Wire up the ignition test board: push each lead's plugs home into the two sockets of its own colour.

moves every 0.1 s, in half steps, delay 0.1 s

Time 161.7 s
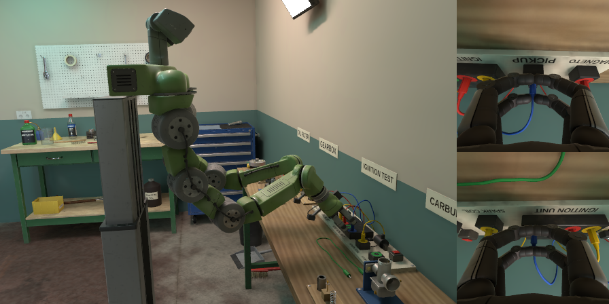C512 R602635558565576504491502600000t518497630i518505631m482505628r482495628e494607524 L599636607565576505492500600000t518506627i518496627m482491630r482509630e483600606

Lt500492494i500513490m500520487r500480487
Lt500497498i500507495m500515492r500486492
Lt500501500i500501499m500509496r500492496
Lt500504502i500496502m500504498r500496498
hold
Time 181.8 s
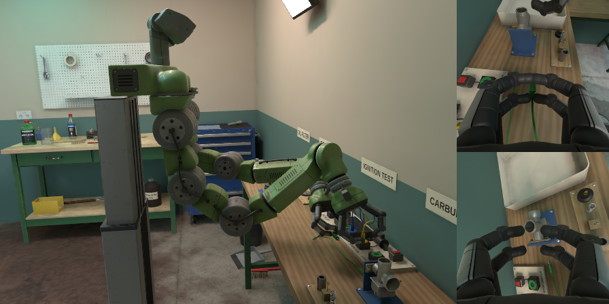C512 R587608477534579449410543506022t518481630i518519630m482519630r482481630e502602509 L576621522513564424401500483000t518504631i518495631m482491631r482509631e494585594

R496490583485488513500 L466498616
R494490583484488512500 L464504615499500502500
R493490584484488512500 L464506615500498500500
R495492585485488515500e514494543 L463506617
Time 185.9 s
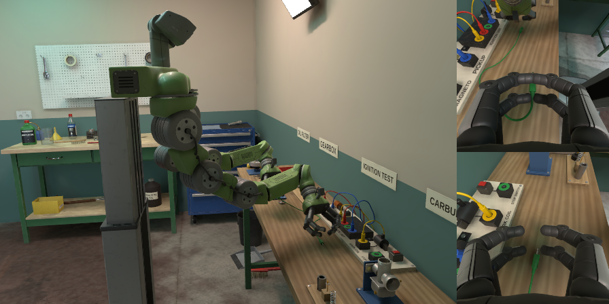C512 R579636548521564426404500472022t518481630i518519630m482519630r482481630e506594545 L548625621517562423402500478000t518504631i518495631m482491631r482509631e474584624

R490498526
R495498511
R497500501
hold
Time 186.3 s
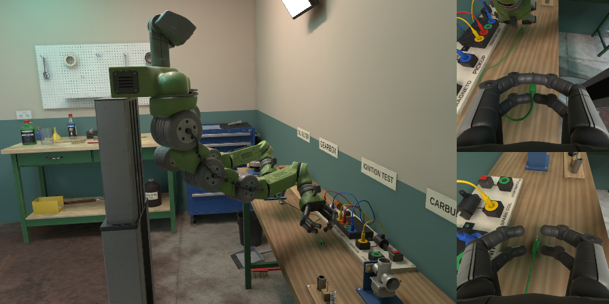C512 R578636552520564426404500473022t518481630i518519630m482519630r482481630e506592548 L548625621517562423402500478000t518504631i518495631m482491631r482509631e474584624

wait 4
R498502499t500505500i500495500m500495500r500504500
R497506501t500507497i500490495m500490495r500510495
R496512505t500501500i500498500m500498500r500502500
R495518506t500503498i500494497m500494497r500507497
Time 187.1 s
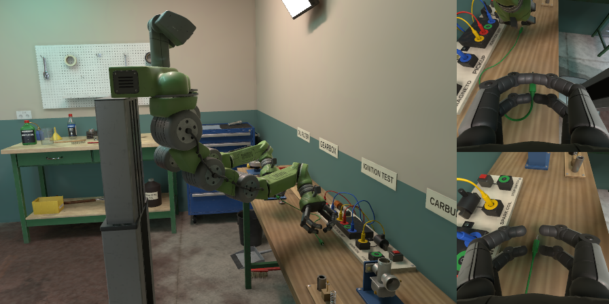C512 R578637552520564426404500473011t518486629i518513628m482513628r482487628e507592548 L548625621517562423402500478000t518504631i518495631m482491631r482509631e474584624

R495522506t500511494i500483490m500483490r500517490
R494526504t500499501i500499501m500499501r500501501
R497524501t500497503i500506504m500506504r500493504
R496520498r500492505
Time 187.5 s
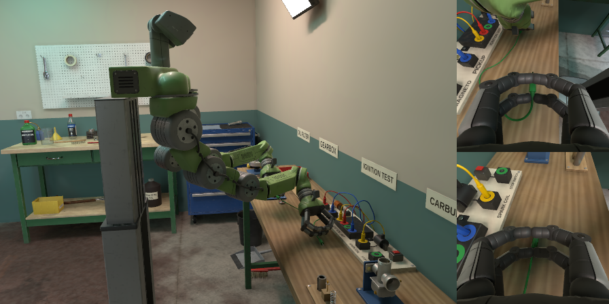C512 R577642554520564426404500473001t518489628i518506626m482508627r482493627e507592550 L548625621517562423402500478000t518504631i518495631m482491631r482509631e474584624

R497512497
R497506497m500502501
R499502497
hold
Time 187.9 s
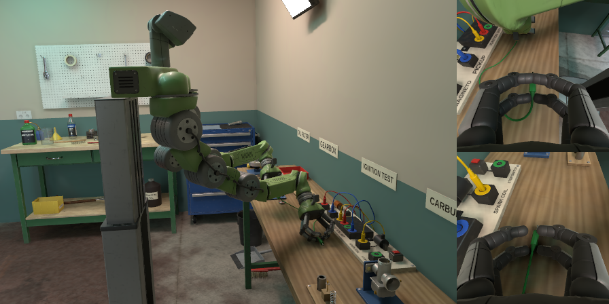C512 R577645554520564426404500473012t518486630i518514630m482514630r482486631e507592550 L548625621517562423402500478000t518504631i518495631m482491631r482509631e474584624

hold
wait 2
Rt500505500i500496500m500495500r500505500
hold
Rt500505500i500496500r500505500
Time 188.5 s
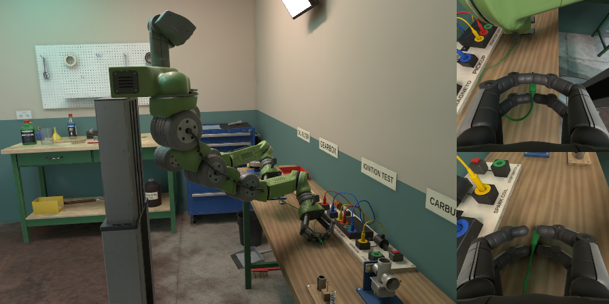C512 R577645554520565426404500473008t518488630i518513630m482512630r482488630e507592550 L548625621517562423402500478000t518504631i518495631m482491631r482509631e474584624

Rt500504500i500496500m500495500r500505500
Ri500496500m500495500r500505500
Rt500503500i500496500m500501500r500499500
R497500497t500504500i500495500m500501499r500499499
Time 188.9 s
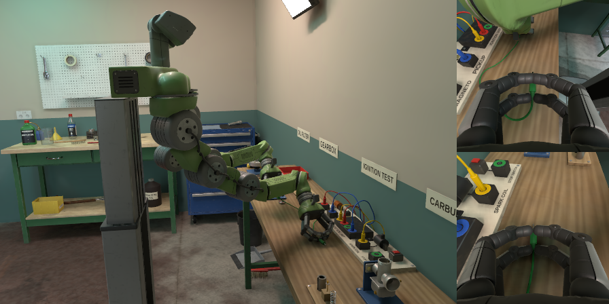C512 R577645554520565426404500473000t518493631i518508630m482509631r482491631e507592550 L547625621517562423402500478000t518504631i518495631m482491631r482509631e474584624

Rt500504500i500495500m500501499
Rt500504500i500495500
Rt500505499i500494499
Rt500503497i500494496m500497498r500503498
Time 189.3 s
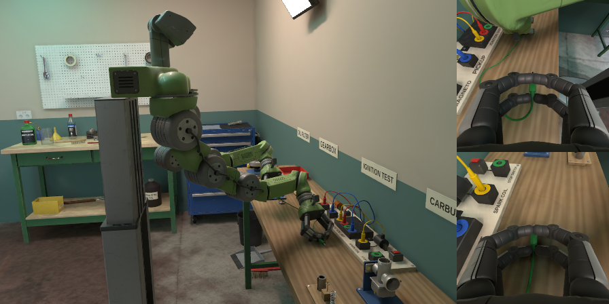C512 R577645554520565426404500473000t518495632i518507633m482510630r482490630e507592550 L548625621517562423402500478000t518504631i518495631m482491631r482509631e474584624

Rt500506495i500490493m500492496r500508496
Rt500502497i500495496m500497499r500503499
Rt500512491i500481486m500483490r500516490
Rt500521482i500470472m500472477r500528477
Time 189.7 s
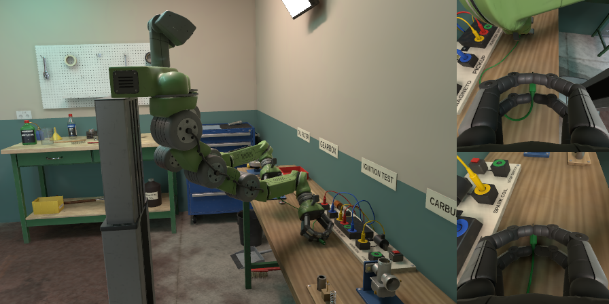C512 R577645554520564426404500473000t518495631i518506631m482509630r482491630e507592550 L548625621517562423402500478000t518504631i518495631m482491631r482509631e474584624

Rt500526475i500465462m500466466r500534466
Rt500525476i500465463
Rt500524477m500466467
hold
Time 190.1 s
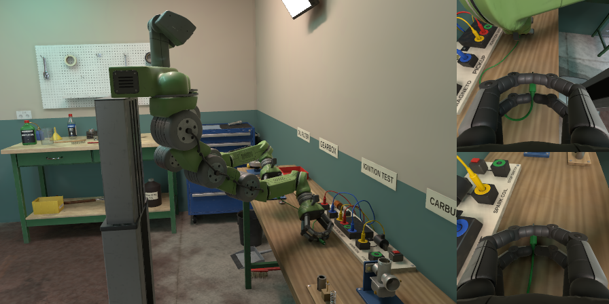C512 R577645554520564426404500473000t518497630i518506630m482509630r482491630e507592550 L548625621517562423402500478000t518504631i518495631m482491631r482509631e474584624

R499488497 L499488497
R497474497 L499474497e502496501
R497456497505504494500 L498454495504504495500e501502498
R495440498511512485500e491504490 L498438490512510488500e498496495
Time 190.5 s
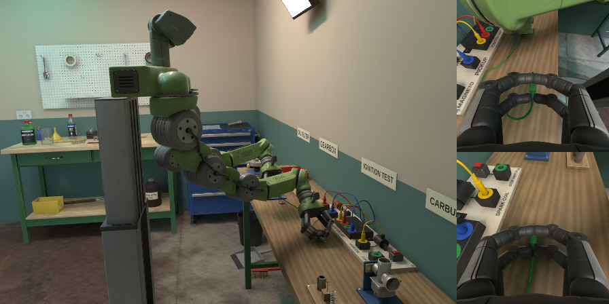C512 R577640554521565427403502474000t518497630i518506630m482509630r482491630e506592549 L548619621517562424402501479000t518504631i518495631m482491631r482509631e474583623

R494434495518518480500e489508484 L502438481521516478500e499496488
R492438494527522475500 L509444471526522472500e500506485
R492444492530526472500 L514454463529526469500
R492446492531526470500 L520466454531526470500
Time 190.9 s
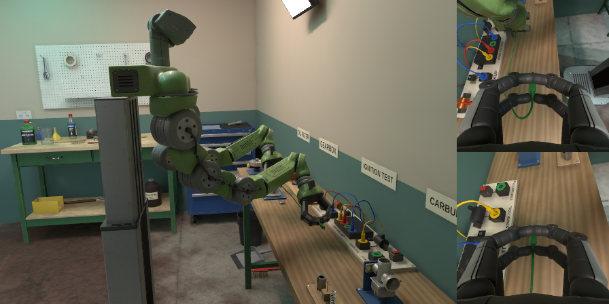C512 R576627553523574437403523492000t518497630i518506630m482509630r482491630e503593544 L550608616519572433403522496000t518504631i518495631m482491631r482509631e474584620

R496446489531526470500 L525478450531524470500
R498446486533526471500 L528486447532524468500
R498448479535526472500 L531492446534524469500
R502452470534526473500 L532498444535522472500
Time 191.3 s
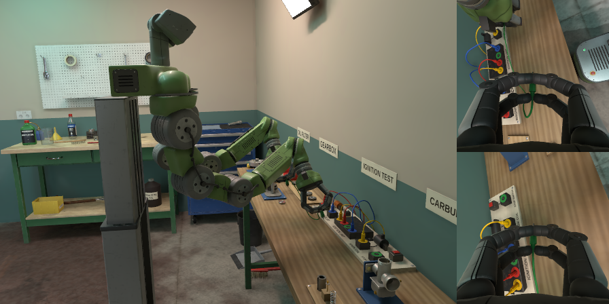C512 R576616551530582451411543518000t518497630i518506630m482509630r482491630e500593539 L556605606526582448411541521000t518504631i518495631m482491631r482509631e475590615

R506458461534524473500 L532504442535522472500
R511464455536524474500 L532506442535524472500
R514476449537526477500 L534504443536524472500
R516484444537526477500 L534504443536524472500
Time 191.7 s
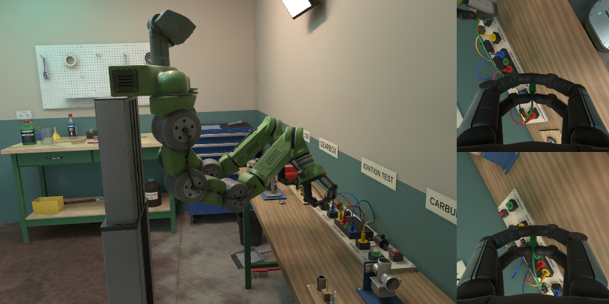C512 R579609543538587468426550546000t518497630i518506630m482509630r482491630e498595530 L564607594535587465427549548000t518504631i518495631m482491631r482509631e479596610

R518492440537526477500 L536506444537524475500
R519498438536524479500 L536506444537524477500
R519504438538526480500 L539504443538524478500
R521506439539528480500 L540506444538524480500
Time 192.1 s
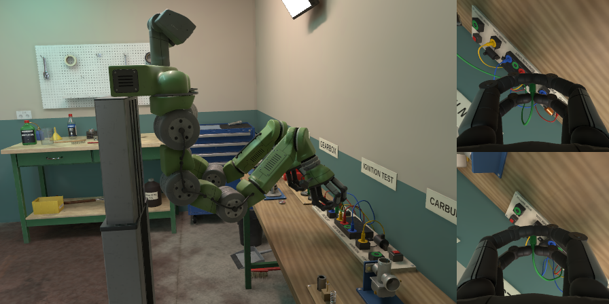C512 R584608530547587484445543572000t518497630i518506630m482509630r482491630e495599521 L573608582546587482446543573000t518504631i518495631m482491631r482509631e484600603

R524510441539528482500 L541510446538526480500
R527516444538528484500 L545514448539528482500
R532522448537530486500 L549520454539528482500
R537530455537530486500 L553530460538530484500
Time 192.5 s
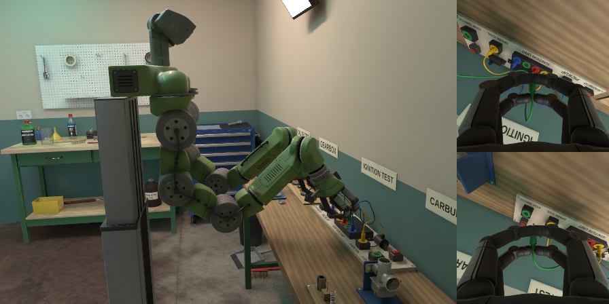C512 R590612518555583497468524591000t518497630i518506630m482509630r482491630e492603513 L584611571555583497468525592000t518504631i518495631m482491631r482509631e489602595

R541538466535530485500 L554540472537530486500
R545546478534530487500 L554548482535528485500
R544550489526524490500 L551554494525522487500
R543550497514516493500 L545554502514514493500
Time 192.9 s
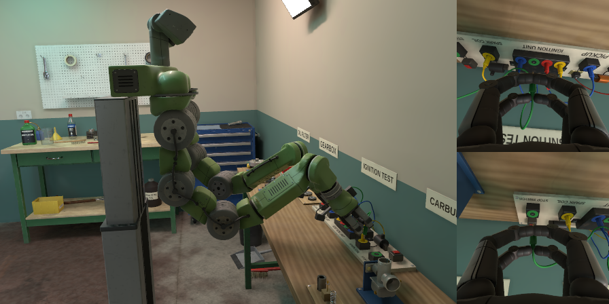C512 R600621513562578505489503599000t518497630i518506630m482509630r482491630e492606509 L596621566563578505489503599000t518504631i518495631m482491631r482509631e491603591

R533544504506508496500 L536548507506506496500
R524532506 L525534507501502498500
R511518505 L513520506
Re500480500
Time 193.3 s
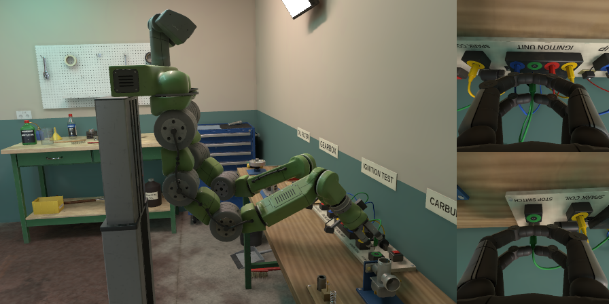C512 R606629513564577505493500600000t518497630i518506630m482509630r482491630e494607509 L602629567564577505492500600000t518504631i518495631m482491631r482509631e493603591

Re498480499
R497498503e497484501 Le502502501
R499498502
hold
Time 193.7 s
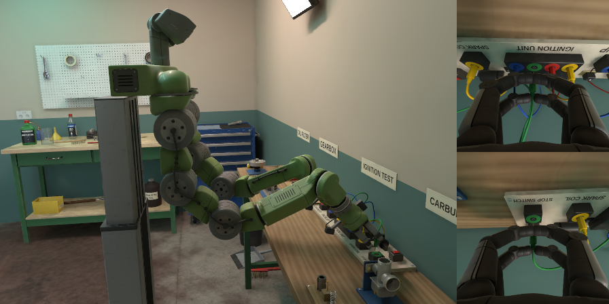C512 R606629513564577505493500600000t518497630i518506630m482509630r482491630e493604509 L602629567564577505492500600000t518504631i518495631m482491631r482509631e493604591

hold
hold
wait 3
R498498504 L498500504
R498498505 L498500505
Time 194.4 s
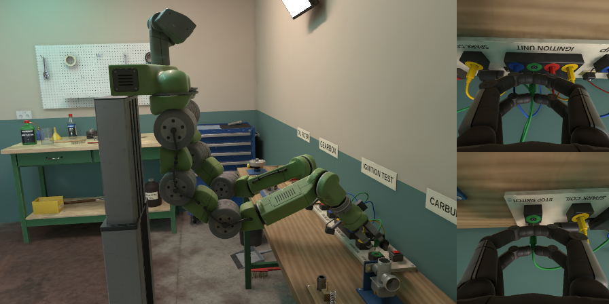C512 R606629513564577505493500600000t518497630i518506630m482509630r482491630e493605509 L602629567564577505492500600000t518504631i518495631m482491631r482509631e493604591

hold
hold
hold
R497502501498500495500 L497506501
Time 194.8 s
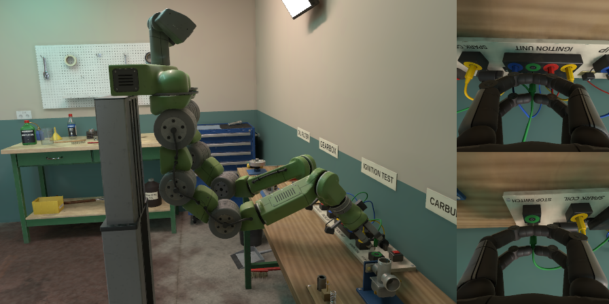C512 R606629514564577505493500600000t518497630i518506630m482509630r482491630e493605510 L602629567564577505492500600000t518504631i518495631m482491631r482509631e493604591

R499508502496500489500 L498512504
R499510502494500489500 L498512504
R499508502495500491500 L498506504
R500508500 L499504502
